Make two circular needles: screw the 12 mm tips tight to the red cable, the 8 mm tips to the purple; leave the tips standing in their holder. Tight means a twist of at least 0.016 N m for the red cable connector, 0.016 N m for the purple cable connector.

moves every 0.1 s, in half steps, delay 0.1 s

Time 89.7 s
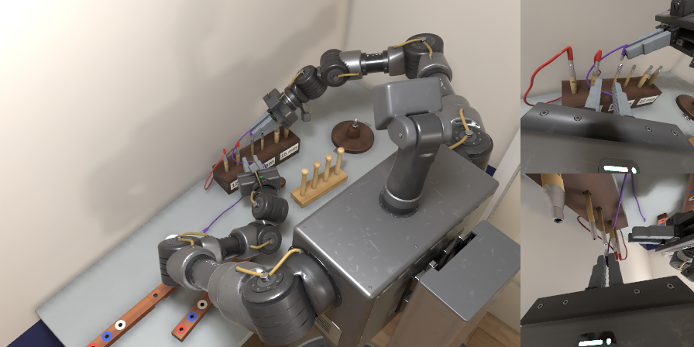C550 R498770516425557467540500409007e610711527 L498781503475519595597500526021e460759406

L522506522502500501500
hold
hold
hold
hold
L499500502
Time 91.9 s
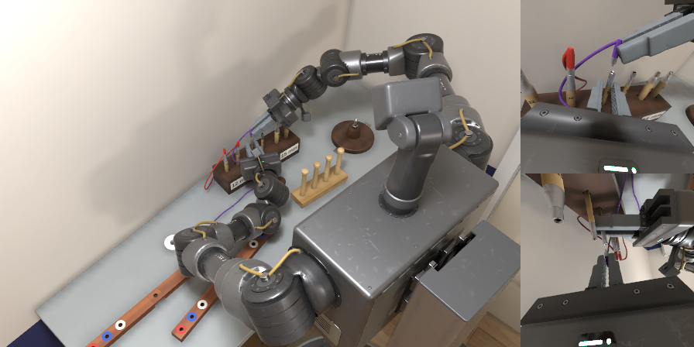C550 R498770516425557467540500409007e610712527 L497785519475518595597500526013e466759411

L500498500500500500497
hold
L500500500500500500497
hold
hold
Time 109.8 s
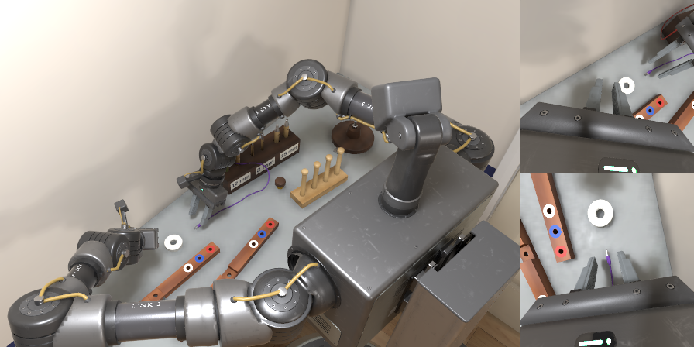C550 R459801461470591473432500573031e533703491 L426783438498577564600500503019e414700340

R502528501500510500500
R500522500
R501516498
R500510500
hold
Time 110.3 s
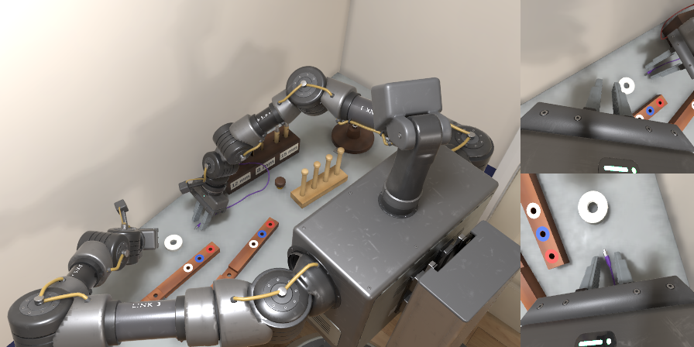C550 R460807461468591475438500578026e533708491 L426783438498577564600500503019e414700340

hold
hold
R500500500500500500474
hold
hold
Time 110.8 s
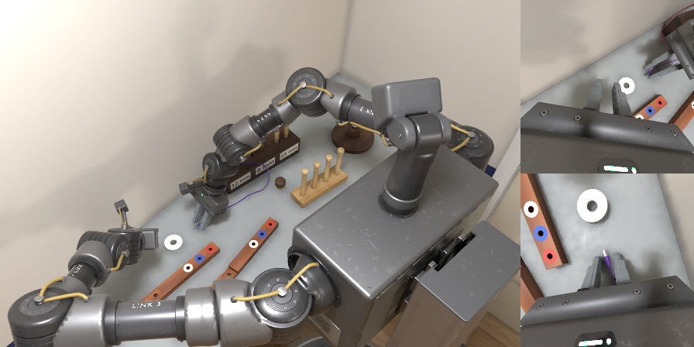C550 R459808461468591475438500578015e533709491 L426783438498577564600500503019e414700340

hold
hold
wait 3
R502472501
R502440501500502500500
R506408506496514500500
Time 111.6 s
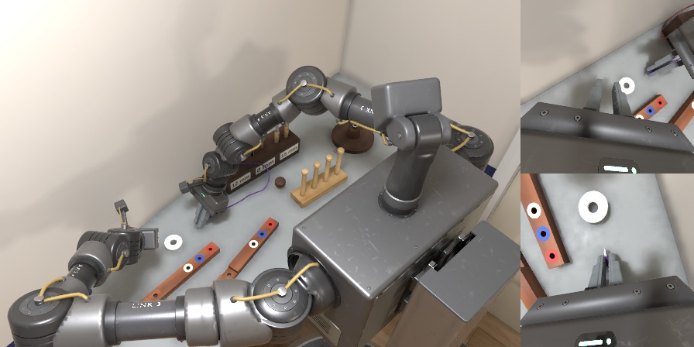C550 R460804461468591475438500578007e533708491 L426784438498577564600500503019e414700340

R513396510491528499500
R519396515485544498500
R522408517480556498500
R522420515478562499500
R518424513475566499500
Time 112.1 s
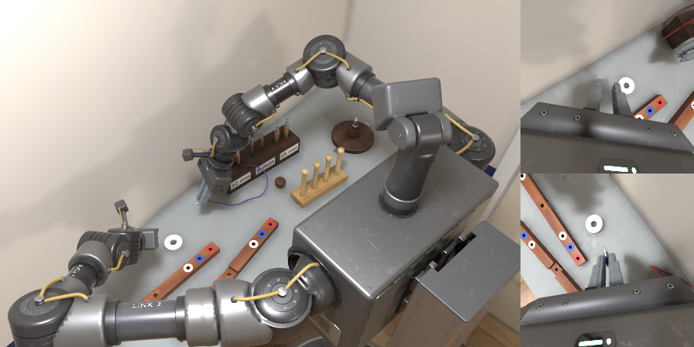C550 R464779465459589478472511595007e545692503 L426783438498577564600500503019e414700340

R516432512472564500500e545478535
R515434511471564502500
R515436511469564501500
R513440510467564502500
R509442512467564502500
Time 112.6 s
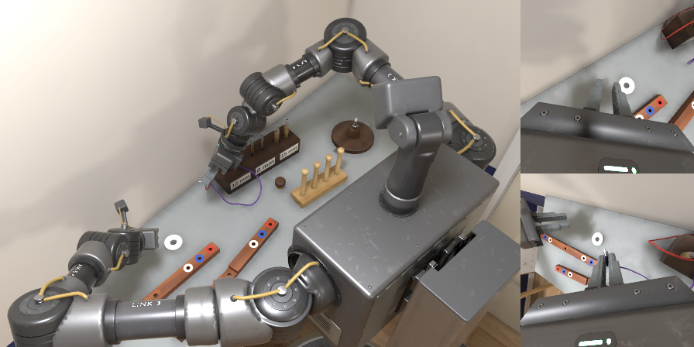C550 R467764467449584482520533592007e553688509 L427784438498577564600500503019e414700340

R507442511466562503500
R507442511463562504500
R506444513460562505500e529490514
R505444515459560507500e530490515
R504444516459558507500e529492514
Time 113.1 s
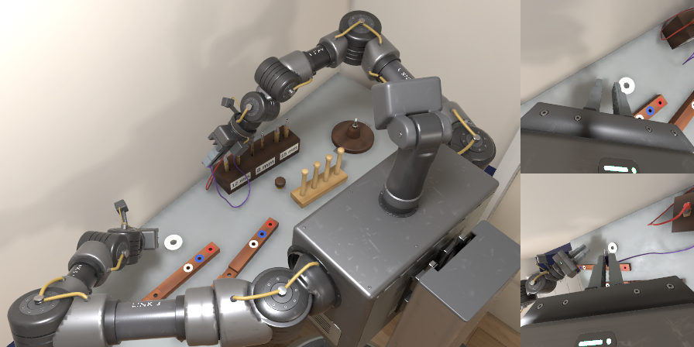C550 R469748471436576487562560551007e563686515 L426783438498577564600500503019e414700340

R505442519457558507500e530494515
R507446520454556508500e530494512
R506444522453556510500
R507444525453554510500
R507442527453552510500
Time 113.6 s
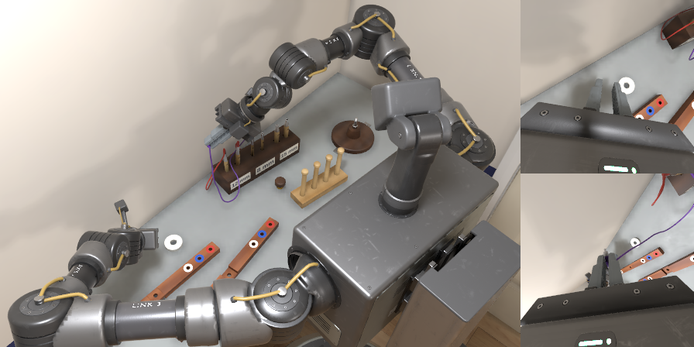C550 R470736475427568492569573498007e569685518 L426783438498577564600500503019e414700340

R508442530450550511500
R507442532449548512500
R508444534449548512500
R511444536448546514500
R512442539446546513500
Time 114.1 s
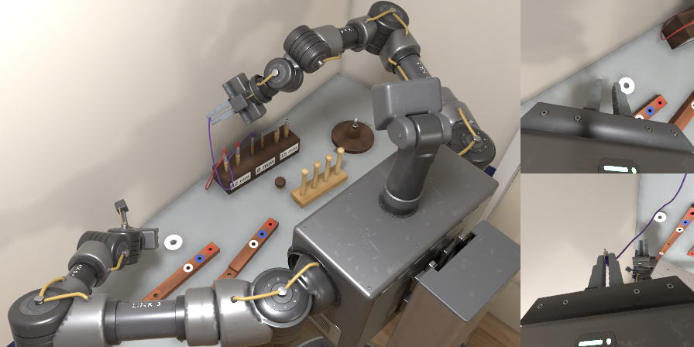C550 R473720484418558498546563437007e579684522 L426783438498577564600500503019e414700340

R515440543445544515500e544492511
R515436546445542515500
R520434550444538517500
R520432553444536517500
R522428559446534518500
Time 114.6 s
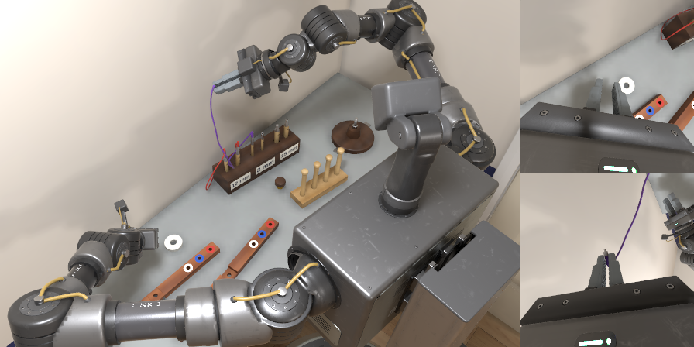C550 R477704496412547503511527404007e590684524 L426783438498577564600500503019e414700340

R525422561452532516500
R528414564465522512500
R528408564480514507500
R527408562491506504500
R524420555e527460493
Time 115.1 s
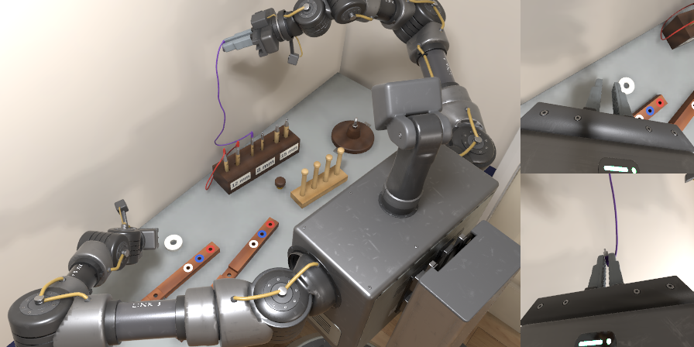C550 R482686510409541507493501400007e598681525 L427783438498577564600500503019e414700340

R517440542
R514458529
R507476516
hold
hold
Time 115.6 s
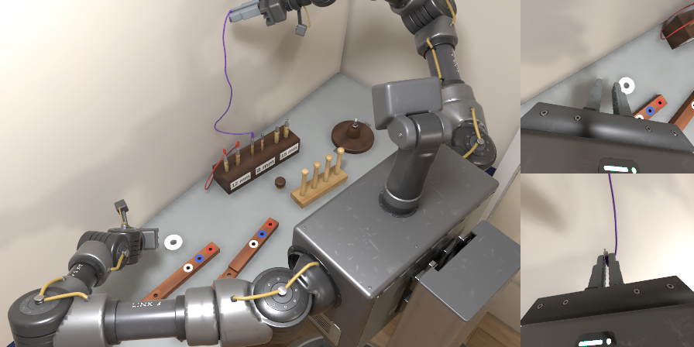C550 R486674518409540507493500400007e603674524 L426783438498577564600500503019e414700340

hold
hold
hold
hold
hold
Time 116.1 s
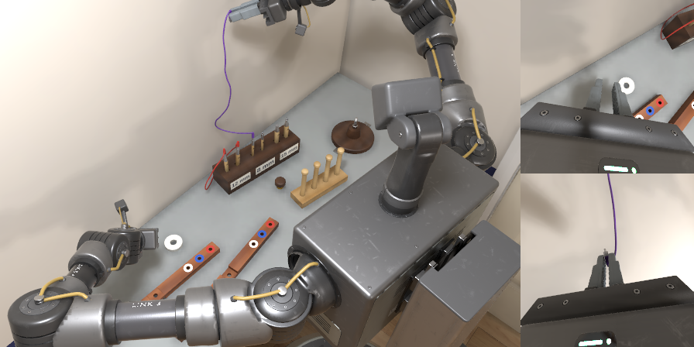C550 R486674518409540507493501400007e603674524 L426783438498577564600500503019e414700340

R500504500 L503500502500500500503
R498522496 L516498512504500500500
R494546494 L533494526511500502500
R489574491 L551492540518498501500
R487590490 L561490551522496501500
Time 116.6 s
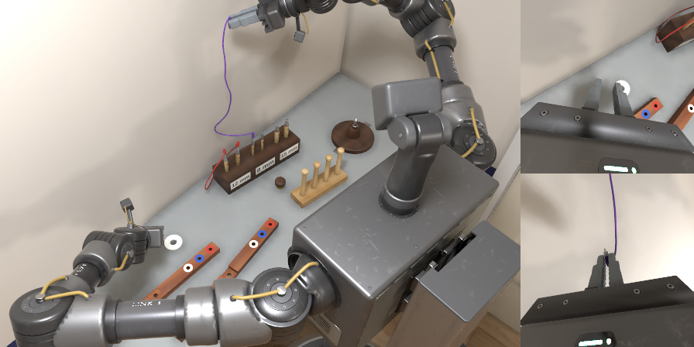C550 R485682517409540507493501400007e602679525 L432782443497573569600500504022e414703342

R486598488 L566492554522496501500
R486598488e501556510 L566490554524496502500e501536547
R487598486 L567490552524496502500e503540548
R489598487 L570488551524496502500
R487598486 L569488553524498502500
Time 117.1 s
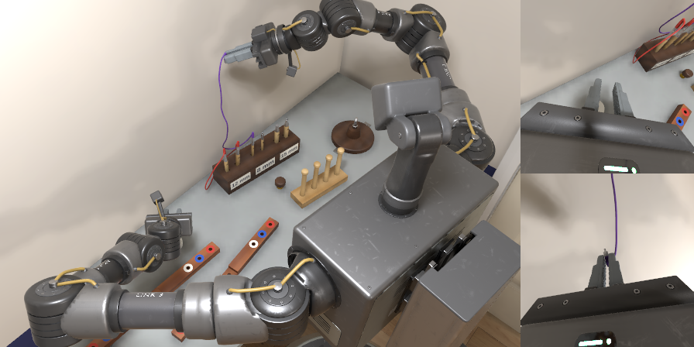C550 R481706514409540507493501400007e602693527 L448780456493558581600501507022e415712354

R486600488 L569490553524498502500
R485598489 L564490553522496501500
R488598489e498564499 L566490554522496501500
R493598492 L565492556522496501500
R502596501 L565496556522498501500e543584562
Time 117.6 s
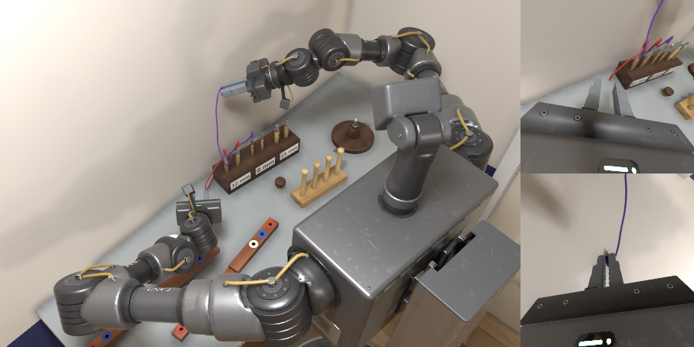C550 R478728511409541507493501400007e601707527 L463778469491543590600501510022e419727364

R513596514 L564498557520498502500
R526592527 L563500559518498501500
R545582535497498501500 L565502560516496500500
R557570537499494502500 L563502559515498502500
R563556534500478500500 L563504559515498502500e566554566
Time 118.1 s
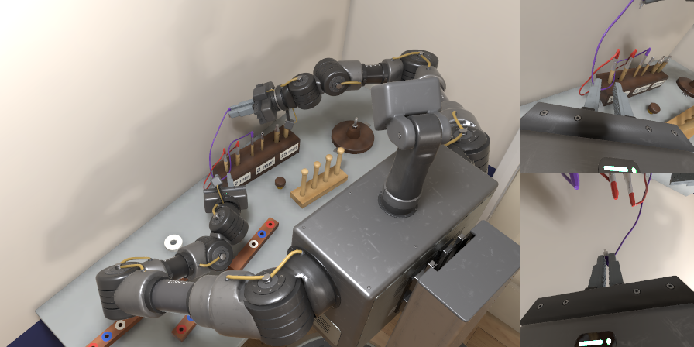C550 R484751517409541506494500400007e608722526 L479778483488529595599500512022e431746380

R561548526500462500500 L560502560515498502500e567544564
R561540519500450500500 L562506561513498501500e570540563
R559538510500448500500 L560506560511498502500e568532558
R558536503500454500500 L560508560
R549538498500464500500 L559506557
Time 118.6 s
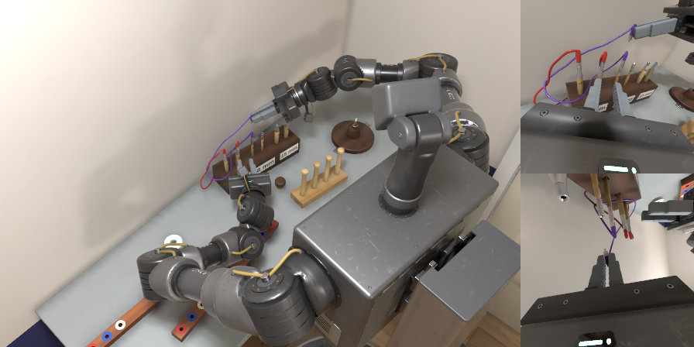C550 R499762522412540475528500404007e621724524 L494780498487519597599500514022e447757395

R532538497500478500500 L554508551502500501500
R513534498 L548506546
R501522498 L536504537
L525502526
R498498499501500498500 L512502511
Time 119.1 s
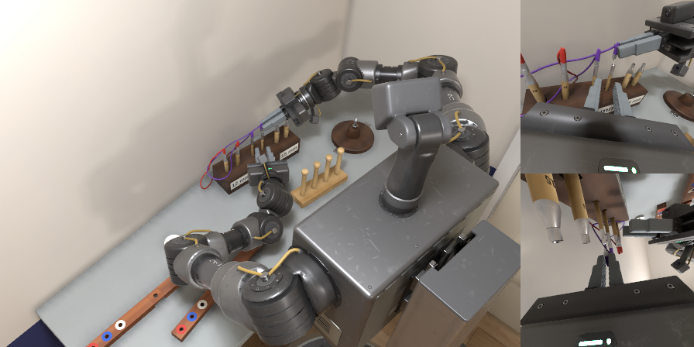C550 R505770522416540463540500408007e622725524 L505781510486517598599501514022e461760406

hold
hold
hold
hold
L500506512500496500496
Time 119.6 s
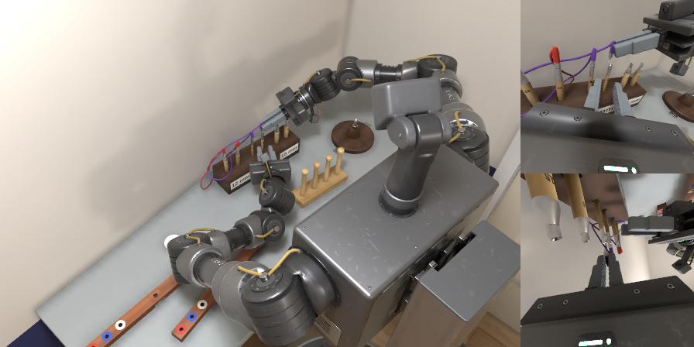C550 R505769522416541463540500408007e621725524 L506781511486518598599501514022e463761407

L498512527501492498500
L496516539501492498500
L495514545500494500500
L493510544
L494506538
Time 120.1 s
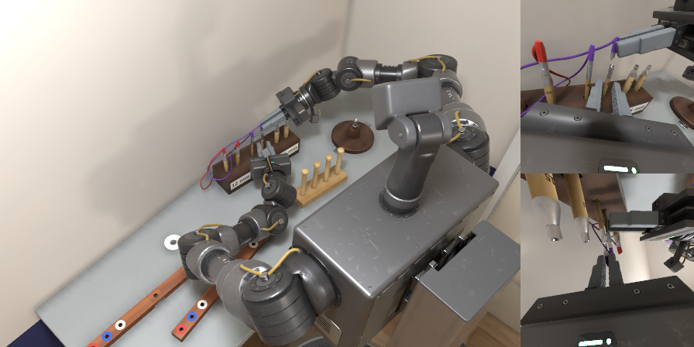C550 R505769522416541463540500408007e621725524 L506784519482517597598500519018e468762410

L494504527
L497502517
L498502508
hold
hold
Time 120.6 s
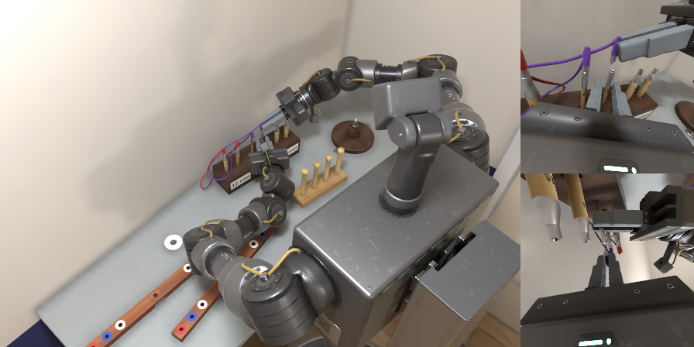C550 R505769522416541463540500408007e621725524 L505785524482517597598500519018e471761413

L500500500500500500496
hold
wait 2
L498498499500500500496
hold
L498498499500500500497
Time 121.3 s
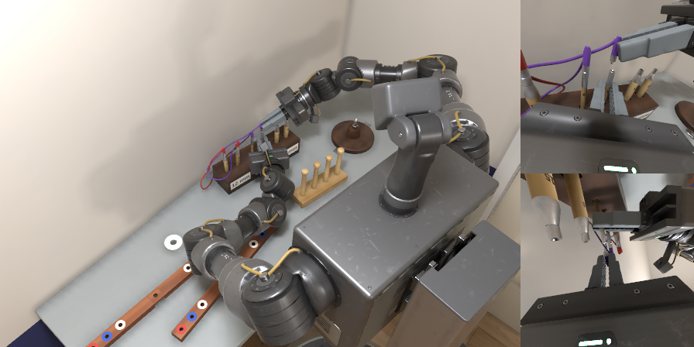C550 R505769522416541463540500408007e621725524 L504785525482517597598500519010e471761413

hold
hold
hold
R503502499 L500500500500500500497
R504506500
R505506499
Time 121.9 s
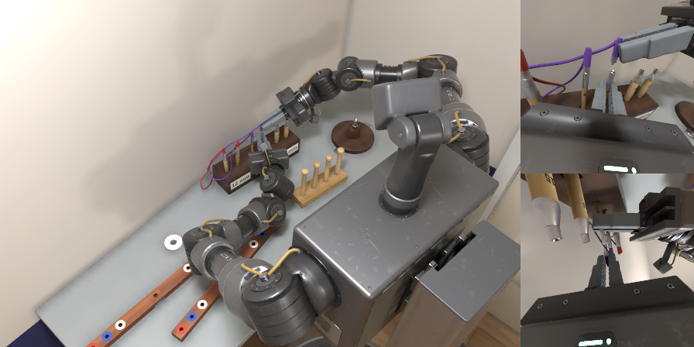C550 R505770522416541463540500408007e622725524 L504785525482518597598500519007e471761413

R504506500
R503506499
R500508500
R498510499
R500512500
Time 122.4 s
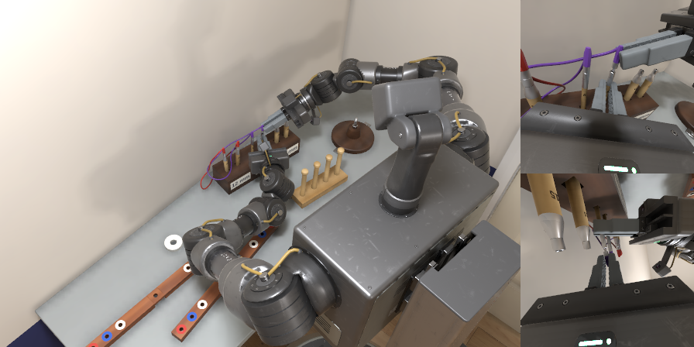C550 R506772522416541463540500408007e622726524 L504785525482518597598500519007e471761413

hold
hold
hold
L500500500500500500506
hold
hold
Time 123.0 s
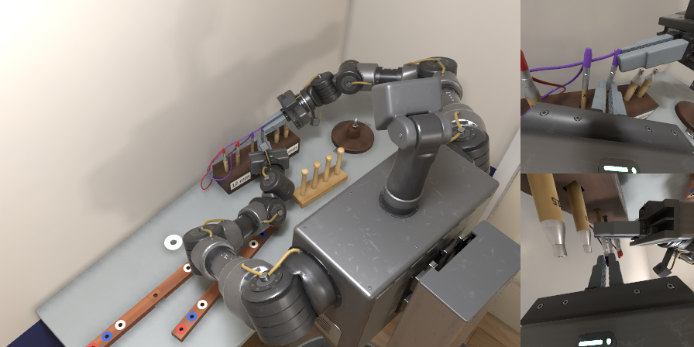C550 R506772522416540463540500409007e622726524 L504785525482517597598500519008e471761413

hold
L498492496
R501502498 L494478490
L491474499
L490484522
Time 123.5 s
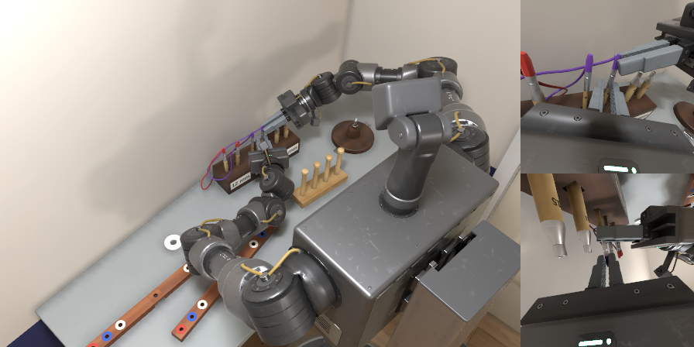C550 R506772522416540463540501408007e622726524 L504782524482518597598500518014e469760413

L488494541
L487498550
L494500543
R501500498 L506500526
L514500499
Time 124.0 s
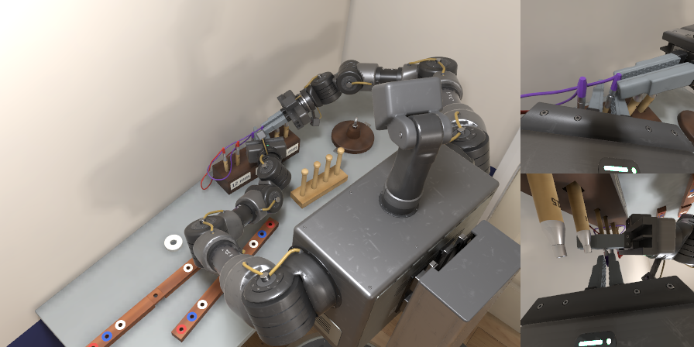C550 R506772522416541463540500408007e622726524 L503782533481517597598500519013e474758417

L516500472
L511500456
L513500450
L506500457
L494500474
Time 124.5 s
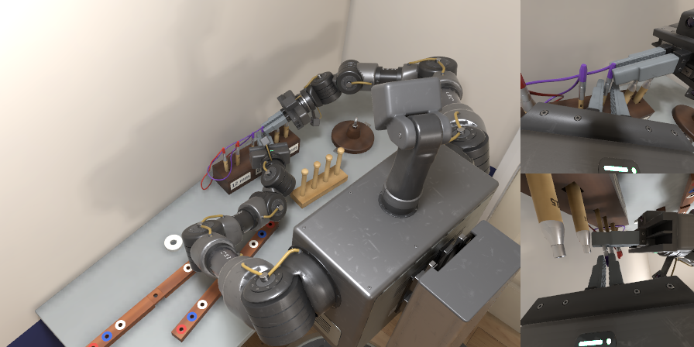C550 R506772521417541463540500409007e622726524 L505781525481518597598500519014e471759414

L486502501
L482500527
L487500543
L488500549
L495500541
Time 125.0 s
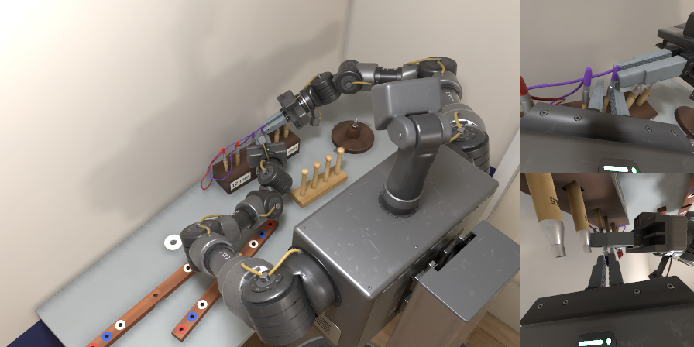C550 R506772522416541464540500408007e622726524 L503782529482517597598500518014e470759414

L507498525
L514498499
L515500474
L511500456
L511500449
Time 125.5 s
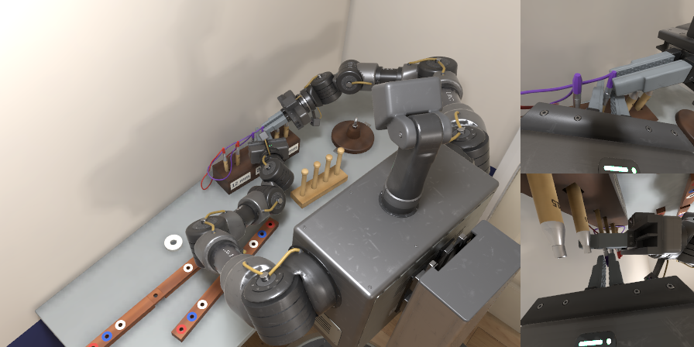C550 R506773522417541463541500409007e622726524 L505781529481517597598500519013e472759415

L510500458
hold
L505500491
hold
hold
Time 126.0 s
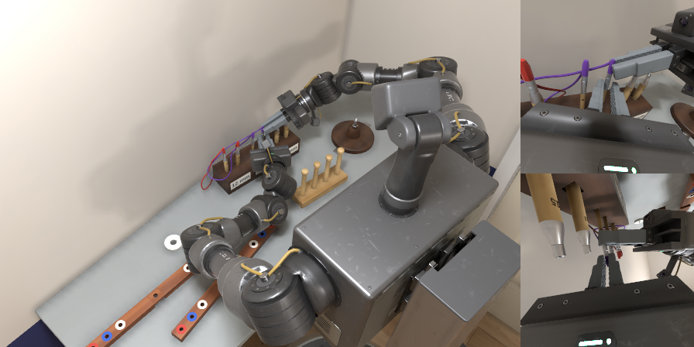C550 R506772522416541463540500409007e622726524 L505781523481517597598500519014e470760413

R498498499500500500500
L498500499
L489500498
R500500500 L484500507
Re499494502 L483500525
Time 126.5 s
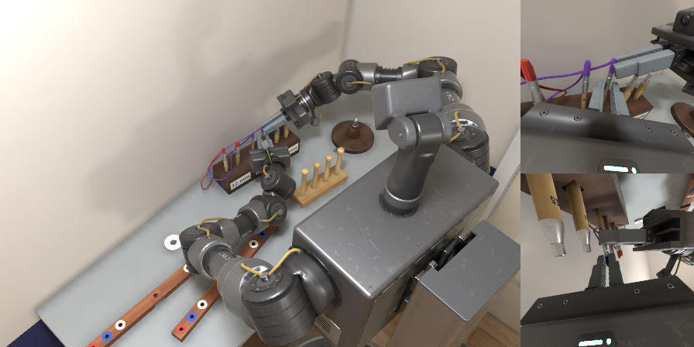C550 R506772522416541463540500409007e622726524 L504782523482517597598500519013e469759413

L488500541
L487500550
L494500543
L507498525
L514498499
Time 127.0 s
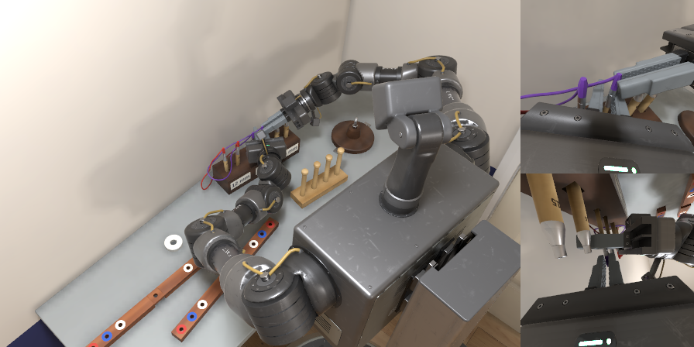C550 R506773522416541463540500409007e622725524 L503782533481517597598500519013e474758417

L516498472
L511500456
L511500449e477504484
L510502458
hold
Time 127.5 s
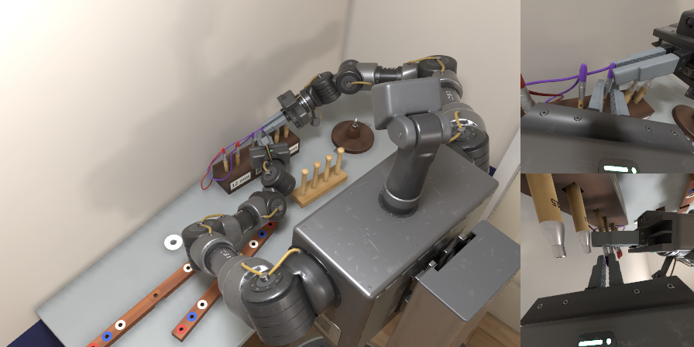C550 R506772521417541463541500409007e622725524 L505781524481518597598500519013e470758414

hold
L503500499500500500500
hold
L501500498
L495500497
L487500499
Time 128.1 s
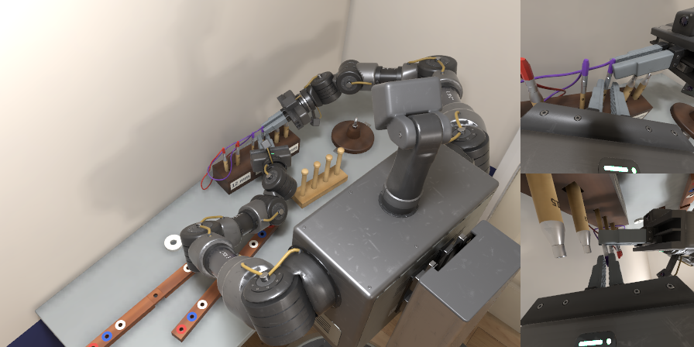C550 R506772522416541463541500409007e622725524 L505782523481518597598500519013e470759414

L482498515
L485498535
L487498550
L490500550
L500500537
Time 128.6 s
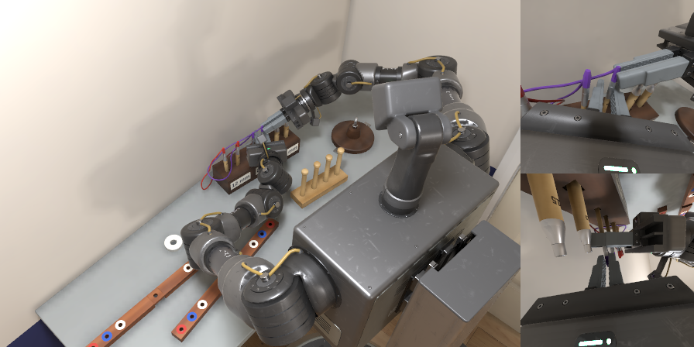C550 R506772522416541464540500408007e622726524 L503782530482517597598500518013e470758415

L510500515
L516500488
L512500468
L510500458
L510500458
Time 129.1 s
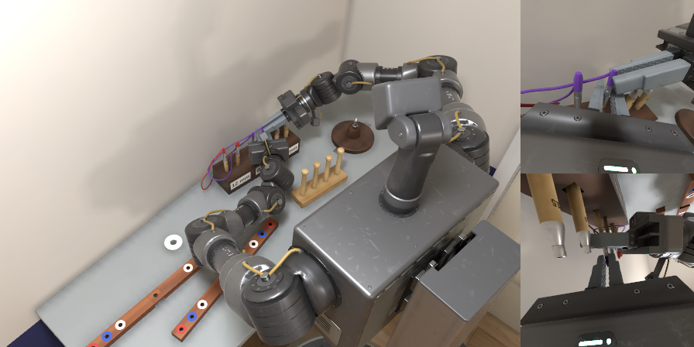C550 R506772522417541463541500409007e622725524 L504782529481518597598500519013e473757417

L504500470
R497502501 L497500485
hold
R500502500
hold
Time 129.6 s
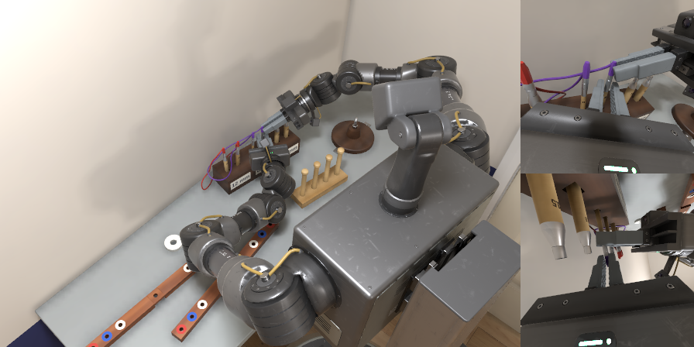C550 R506773522416541463540500409007e622726524 L505782525481518597598500519013e470758414

R501500498 L498498499500500500497
L498498499500500500497
hold
L500500500500500500497
hold
L500500500500500500497
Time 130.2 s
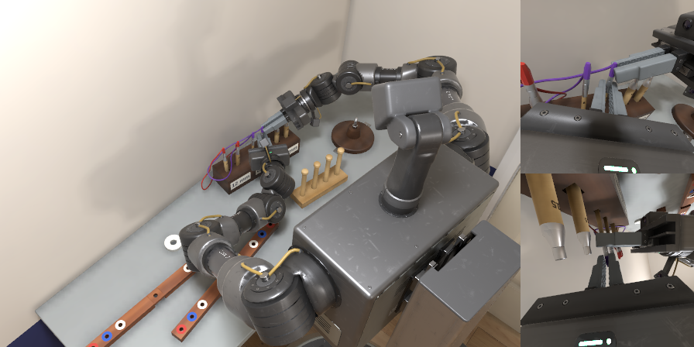C550 R506773522416541463540500409007e622726524 L504781525481518597598500519008e469758414

hold
hold
R500500500500508500500
R500500500500524500500
R501500498499538502500
R501500498499544502500
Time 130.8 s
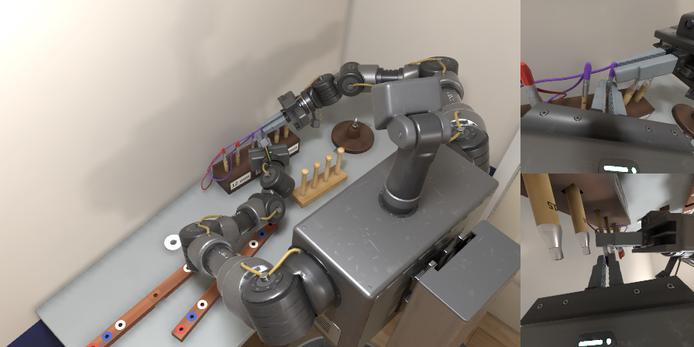C550 R505773522414541469534500406007e624727523 L504781525481518597598500519007e469758414

R501500498500542500500
R500500500500542500500
R500500500498532499500
R500500500498518499500
R500500500500506500512 L502500501500500500512
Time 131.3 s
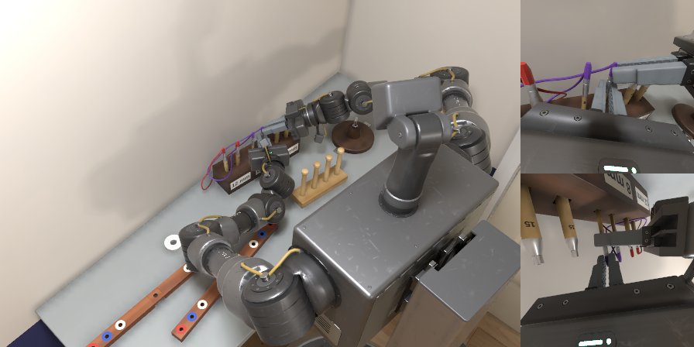C550 R506773521409540501499500400007e631732520 L504781524482517597598500519007e469758414

hold
L500500500
hold
hold
hold
R513494498 L501496487500502500500
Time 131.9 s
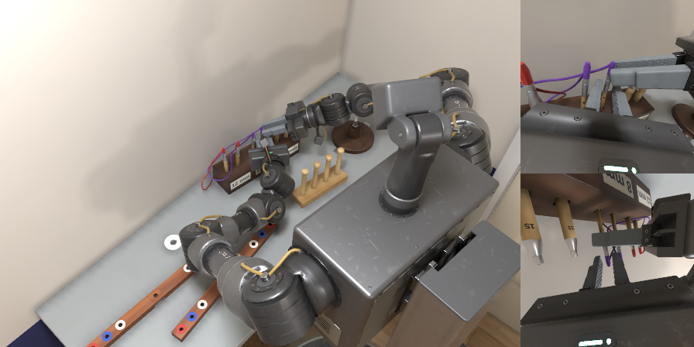C550 R506773522409540503497500400019e631732520 L505782525482517597598500519019e469758414

R526486499 L504490472500504500500
R540476498 L503482458500508500500
R548466497e546464496 L504474454500512500500
R546458496 L496470451500514500500
R540452498500498500540 L495468453500516500540
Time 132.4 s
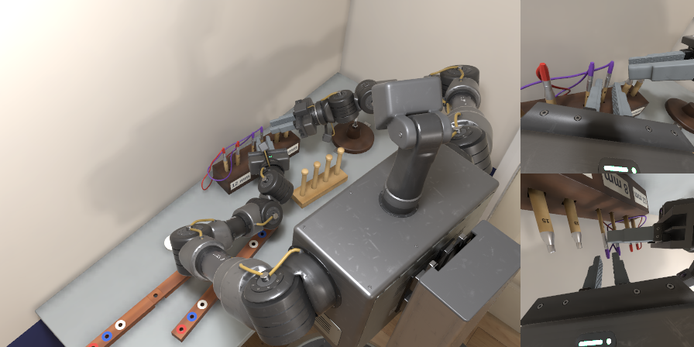C550 R514768521409540503497500400019e640726519 L505778516488518598599500512019e460757409

R540452498500498500540 L493466452500516500540
R539450500500500500540 L495466453500516500540
R536456498500500500527 L494470458500516500540
R529460498 L496474463500514500500
R522470499 L497480473500510500500
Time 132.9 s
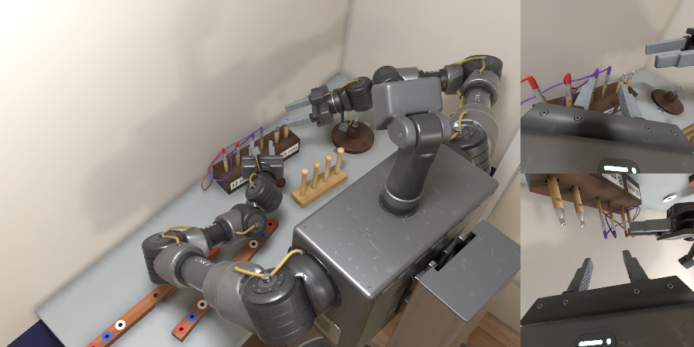C550 R523757521409540503497500400060e648719517 L504770506500518598600500500049e449752402

R516480500 L497484482500508500500
R509488501 L498492492
hold
R500498500
L498500499
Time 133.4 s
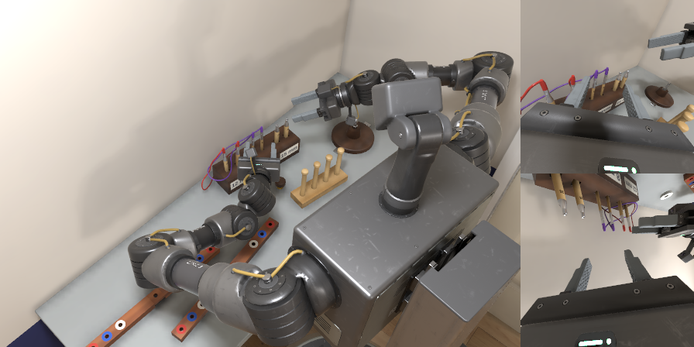C550 R526752521409541503497500400060e652716516 L503767502505518598600500495060e444749399

hold
hold
hold
hold
hold
L500500500
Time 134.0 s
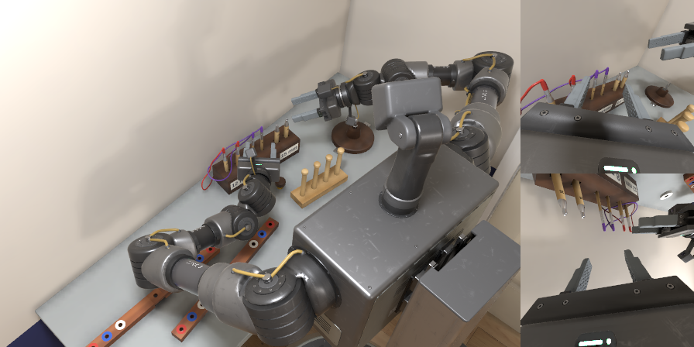C550 R526752521409541503497500400060e652716516 L503767502505518598600500495060e444749399

hold
hold
hold
hold
hold
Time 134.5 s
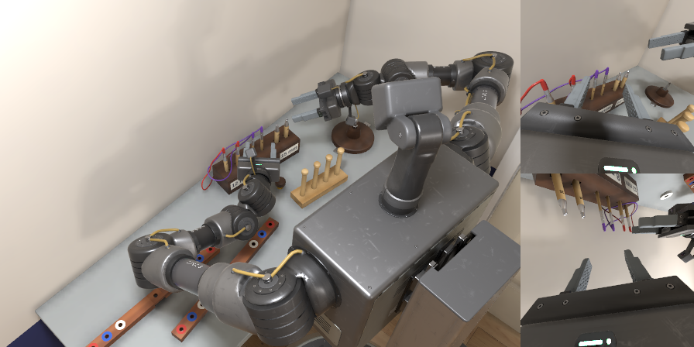C550 R526752521409541503497500400060e652716516 L503767502505518598600500495060e444749399

done
